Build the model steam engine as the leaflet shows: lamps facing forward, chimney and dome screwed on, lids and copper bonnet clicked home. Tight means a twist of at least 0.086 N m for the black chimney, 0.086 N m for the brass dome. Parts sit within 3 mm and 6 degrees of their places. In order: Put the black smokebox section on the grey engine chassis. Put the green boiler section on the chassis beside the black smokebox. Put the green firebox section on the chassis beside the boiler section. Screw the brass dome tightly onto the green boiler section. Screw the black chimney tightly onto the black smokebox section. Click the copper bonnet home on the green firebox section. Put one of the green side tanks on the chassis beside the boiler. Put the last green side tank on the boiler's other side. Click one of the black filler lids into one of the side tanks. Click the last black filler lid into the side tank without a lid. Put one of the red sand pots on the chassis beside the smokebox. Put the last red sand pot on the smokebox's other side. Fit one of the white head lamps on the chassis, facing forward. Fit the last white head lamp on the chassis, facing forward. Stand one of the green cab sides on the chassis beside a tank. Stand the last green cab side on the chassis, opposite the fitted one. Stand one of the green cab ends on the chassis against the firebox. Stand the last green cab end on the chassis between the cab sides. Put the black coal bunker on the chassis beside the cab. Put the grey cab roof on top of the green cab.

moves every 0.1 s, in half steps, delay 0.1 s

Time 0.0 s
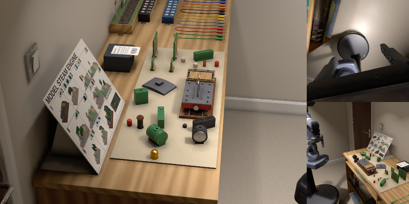C532 R654683633501600500584499554110e652614550

hold
R489496496500492500500
R470488491500480500494
R440490482500464500500
R412502475500446500491
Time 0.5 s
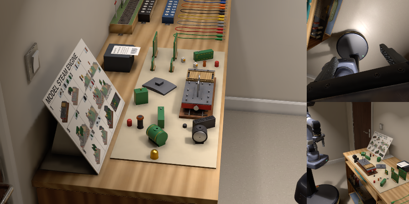C532 R647682631501600500575499567104e652614548

R397514472500436500500
R391520471500432502492
R393524469500432502500
R388528467500430502493
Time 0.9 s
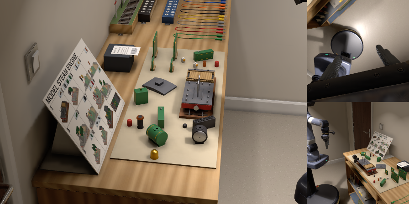C532 R624686625501600501534499594090e651614546

R389534469498430502500
R389536469498430502492
R391538469500432502500
R389540469500432502493
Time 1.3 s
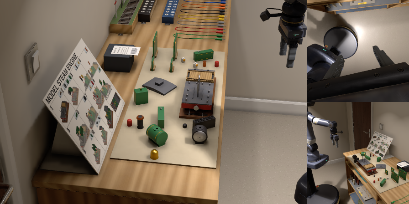C532 R603692619501600501488499599075e648614550

R391544471498432502500
R393548471498432502500
R391552469500430502500
R393554471500432502500
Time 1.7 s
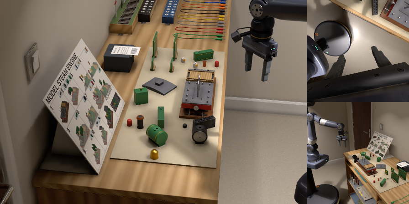C532 R579702613501600500440500580068e638616558

R393560471498432502500
R393566471498434502497
R402572473500438502500
R408580476500442502500
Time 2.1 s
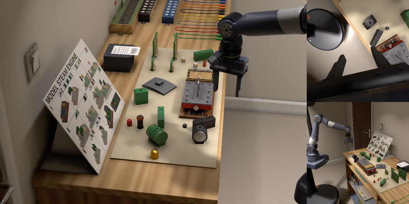C532 R555716607501600500409501541065e622622564

R421584480500450502500
R438588483500460502500
R459578489500474502500
R481562495500486502500
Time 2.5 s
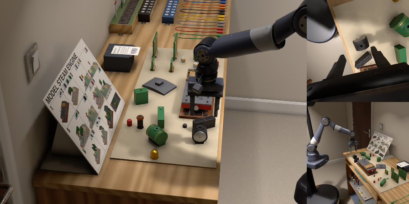C532 R539734602501600500400501507065e605631568

R496536501
hold
hold
R502498500
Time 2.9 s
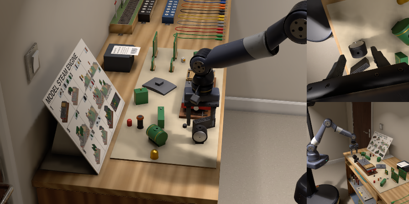C532 R537741602500600500400500503065e600635570

hold
hold
R504498499
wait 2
R504500501
R503510508
R504524511
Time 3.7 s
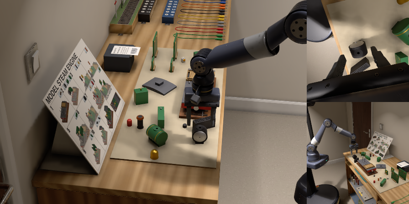C532 R538741602500600500400500504065e600635570

R503536508
R503540504
R504542501
R502540500
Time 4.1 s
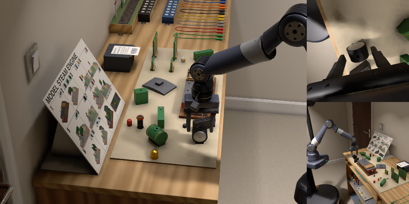C532 R538751604500600500400500504065e596639573

R502528500
R502512500
hold
hold
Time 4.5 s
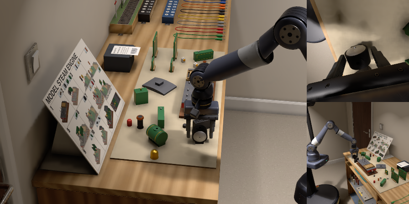C532 R538755604500600500400500504065e594641574

R502498500498500500460
R502498500498500500460
R502498502500500500460
R502498500500500502460
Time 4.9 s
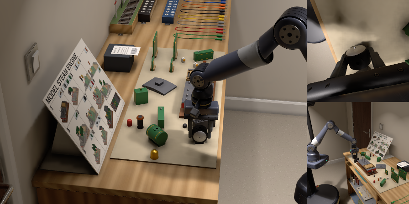C532 R538755604500600499400500504052e594641574

R502494500500500502490
R502470502500500500490
R503444508500500500490
R505422526
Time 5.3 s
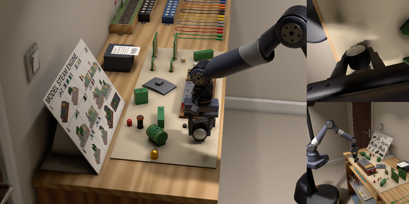C532 R538749604500600500400500504051e597639573

R504412544500502500500
R503414560500504500500
R503424575500506500500
R505436582500506500500
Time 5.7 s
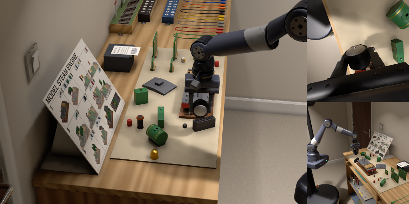C532 R538733614500600500400500506051e601636574

R504442589500506500500
R505452593500506500500
R503458597502506500500
R505472595502506500500
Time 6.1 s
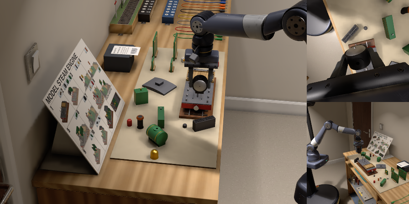C532 R539722634500600499401500511051e602639583

R504484589500506500500
R504502566
R503516538
R503512516
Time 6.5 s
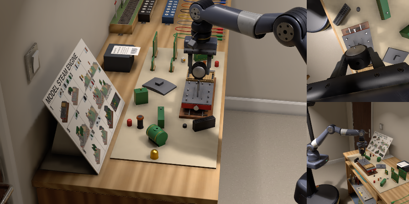C532 R539720651500600499401500514051e600649593

hold
hold
hold
R502500498500502500500
R502504498
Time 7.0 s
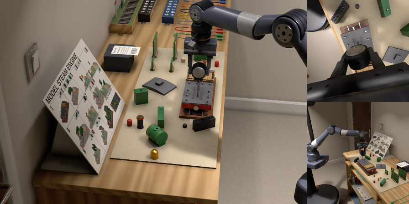C532 R539721652500600500401500514051e599651594

R504508499
R504508499
R502508500
R502508500
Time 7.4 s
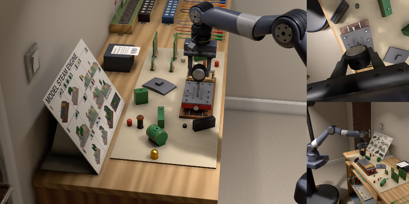C532 R539723652500600499401500515051e599651595

R502508500498500498500
R502506502493500493500
R500506502488500492500
R500506502491500494500
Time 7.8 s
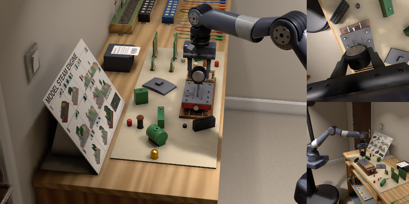C532 R539725653504600496401504515051e597657597

R502504502495500497500
R502504500
R502506500
R502506500505500503500
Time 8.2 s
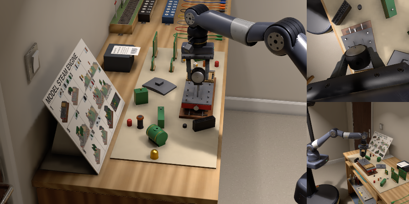C532 R539727653506599492401507515051e595659599

R504506497509500506500
R502508498512500508500
R502508498509500504500
R502508498
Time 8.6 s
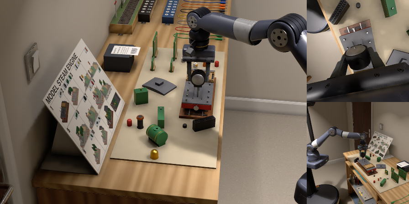C532 R539729652502600497401503515051e597655596

R502508498
R502508498
R502508500
R502508500
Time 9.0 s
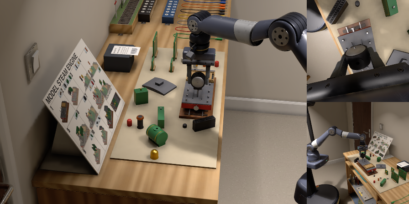C532 R539731652502600499401502515051e597654596

R502510500
R502508500
R502508500
R502508500
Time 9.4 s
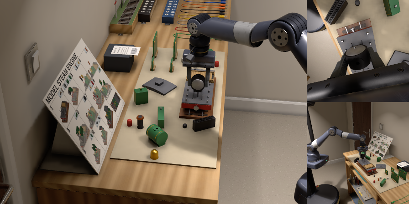C532 R539733652502600499401502515051e597655596

R502510498
R502510498
R502508500
R502508500
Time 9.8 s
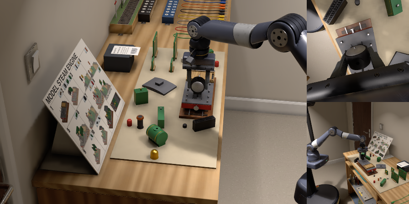C532 R539736652502600499401502515051e597656596

R502510500
R502510500
R502508500
R502508500
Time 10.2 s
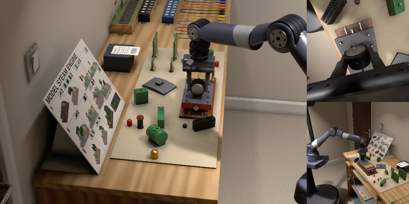C532 R539738652502600499401502515051e596656597

R502508500500500502500
R502508500
R504506499500500502500
R504504499
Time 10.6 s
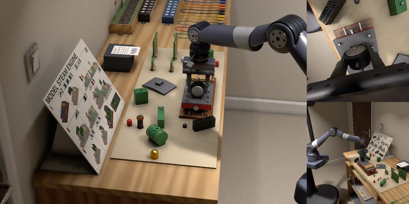C532 R539741652501600499401501515051e596656597

hold
hold
R504502499500500500510
R504502499500500500505
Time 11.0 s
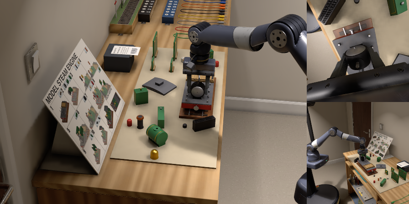C532 R539741652501600499401501515053e597656597

R504494499
R504474497
R502454498
R497434492500498500500
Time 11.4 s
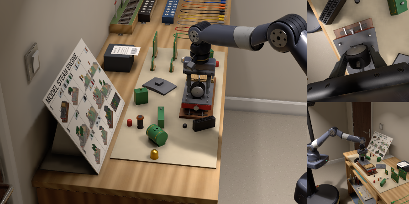C532 R539739652501600499401501515056e597655597

R489426482500492500500
R472436458500482500500
R458454438500472500503
R450476428500468500500
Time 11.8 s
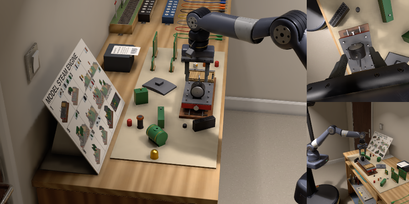C532 R536725648501600499400501508056e597651593

R446492424500466500500
R443506421500464502500
R445516420500464502503
R447524422500466500500
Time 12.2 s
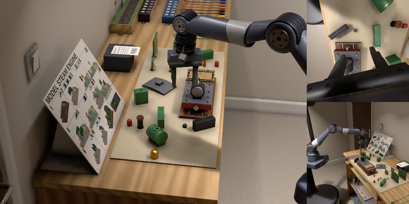C532 R523723632501600500402501482059e592650585

R445530422500466500500
R448538424500466502500
R451542430500468502500
R455552433500470500500
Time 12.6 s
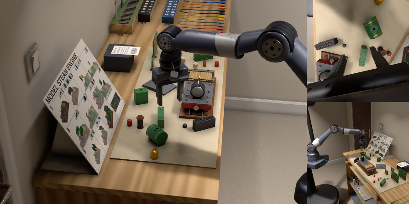C532 R511730615501600500410501457062e585654578

R461554444500476502500
R478548465500486502500
R491534483500494500500
R499518494500496500500
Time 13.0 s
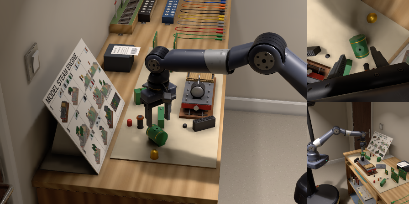C532 R502741603501600501419501442062e578661573

hold
hold
R502498500
hold
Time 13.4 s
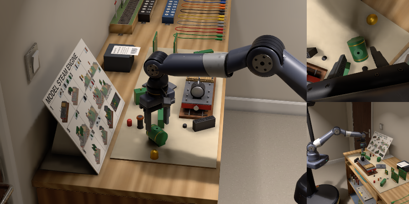C532 R502744603501600501420501440062e577662573

R502510500
R502528500
R502544500
R502546500
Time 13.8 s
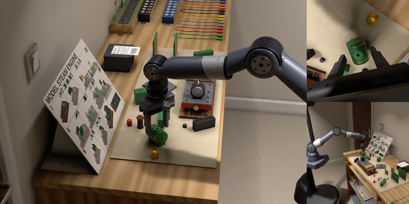C532 R502748603501600501420501440062e577663573

R502534500
R502516500
hold
R502500500
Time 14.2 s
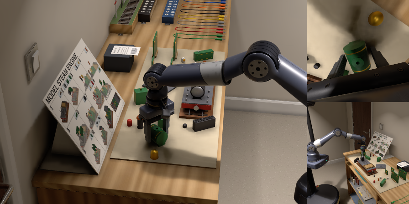C532 R502755603501600501420501440062e575667573

R502498500500500502460
R502498500500500500460
R502496500500500500460
R502498500500500500460
